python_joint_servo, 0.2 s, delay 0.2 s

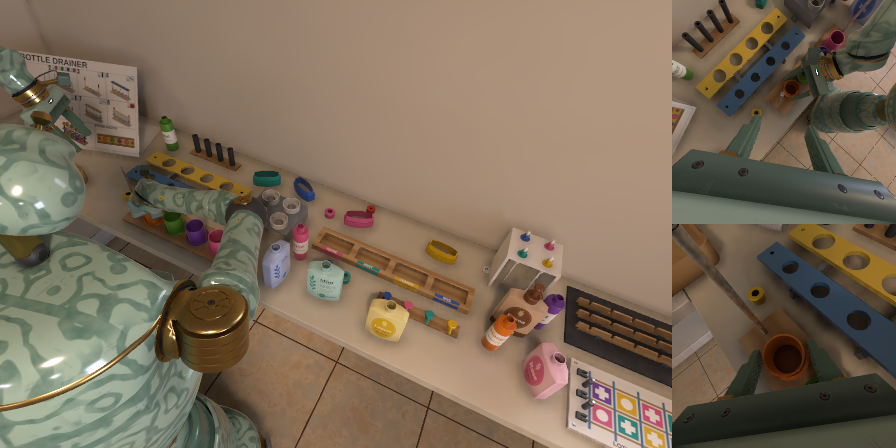R joints 83 -6 -100 75 -148 58 37, 512 194 58, 45 46 -77, 72 -70 0, 61. L joints 115 63 -95 92 -96 102 -77, 503 315 283, 11 -39 -91, -96 -26 0, 61. Torso joints 341. Base. Camera -170 -433 902, 67 7 -74, 19 -98 8
right.servo_j([1.443, -0.112, -1.745, 1.306, -2.591, 1.010, 0.645])
right.gripper.move(0.061)
left.servo_j([2.010, 1.103, -1.650, 1.598, -1.677, 1.785, -1.337])
left.gripper.move(0.061)
torso.move(0.341)
base.move(0.000, 0.000, 0.000)

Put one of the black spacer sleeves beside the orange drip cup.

right.servo_j([1.476, -0.099, -1.731, 1.343, -2.575, 1.039, 0.639])
base.move(0.000, 0.000, 0.001)
